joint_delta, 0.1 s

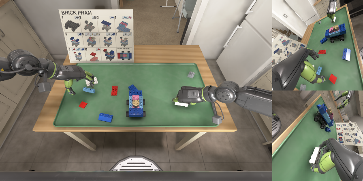R joints 57 69 -86 113 80 -30 -47, 417 -230 27, 32 -7 -95, 18 98 -1, 38, tips 15 11 124, 14 83 125, 7 44 65, -9 40 58, -21 41 53. L joints 107 70 -123 116 -81 36 163, 426 236 136, 0 0 -100, -57 82 0, 69, tips 15 -4 125, 24 -89 126, 6 -89 126, -10 -40 66, -22 -39 59. Torso joints 457. Base. Head 0 55. Camera 94 0 595, 57 0 -82, 0 -100 0

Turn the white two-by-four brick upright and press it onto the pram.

R532448514396722362376485t502521497i502479498m500500498r499501499l500501499 L500500500500501500500500t500500500i500500500m500500500r500500500l500500500 B500500500 E501500
